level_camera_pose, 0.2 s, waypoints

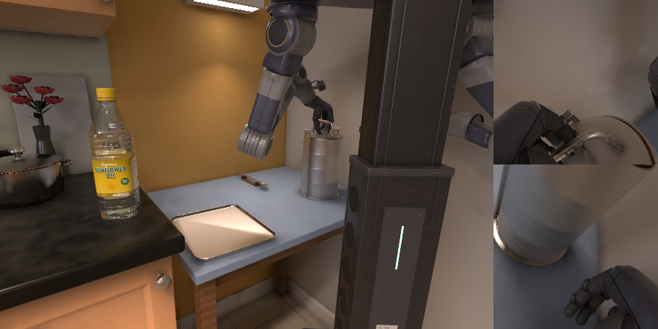R 434 296 932, 4 99 -16, -22 17 96, 25, tips 15 26 124, 23 67 125, 6 67 125, -10 40 66, -21 39 59. L 289 148 1055, 10 99 4, -87 10 -48, 23, tips 16 -27 124, 21 -66 125, 4 -66 125, -12 -61 122, -27 -63 109. Base. Camera 403, 0 26 97, 100 0 0
R608574483504599484478517596025t500500500i500500500m500500500r500500500l500500500 L572537514510599504413510452023t500500500i500500500m500500500r500500500l500500500 B500500500

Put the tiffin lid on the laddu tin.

Ri500501501r500500499 L573537513510599503413510451008t501483495i500512497m500507498
